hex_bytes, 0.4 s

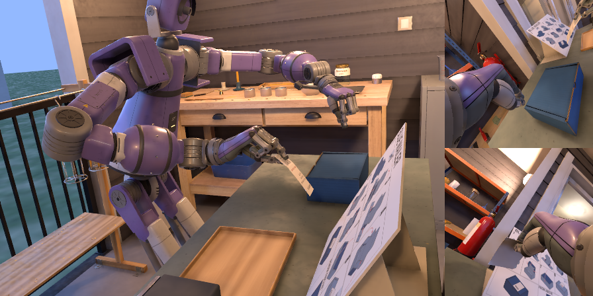R 101 288 844, 78 51 -36, 46 -86 -21, 0, tips 15 44 123, 17 53 124, 6 45 63, -10 43 56. L 341 309 1169, 12 93 -34, -32 36 88, 0, tips 14 -38 125, 18 -50 125, 6 -44 72, -10 -40 64. Base. Camera 468, -3 28 96, 99 11 0

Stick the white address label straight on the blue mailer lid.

C6C8788F57F480280BFFF800800800800800800800800800800800800800800800800800800FFF800800800800800800800800800800800800800800800
